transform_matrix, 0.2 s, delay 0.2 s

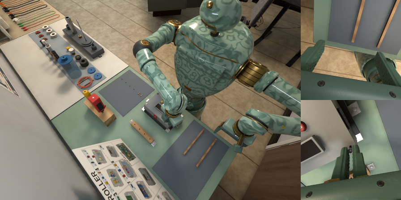R 485 87 951, 0 0 -100, 26 97 0, 8. L 375 334 986, 0 1 -100, 0 -100 -1, 90. Base. Camera 739 198 1616, -36 -35 -86, -70 72 0
right matrix: -0.966 0.260 0.002 0.485 0.260 0.966 0.002 0.087 -0.002 0.002 -1.000 0.951; gripper: 0.008
left matrix: 1.000 0.002 0.000 0.375 0.002 -1.000 0.005 0.334 0.000 -0.005 -1.000 0.986; gripper: 0.090
base: 0.000 0.000 0.000

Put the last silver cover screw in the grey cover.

right matrix: -0.966 0.260 0.004 0.485 0.260 0.966 0.003 0.087 -0.004 0.004 -1.000 0.941; gripper: 0.000
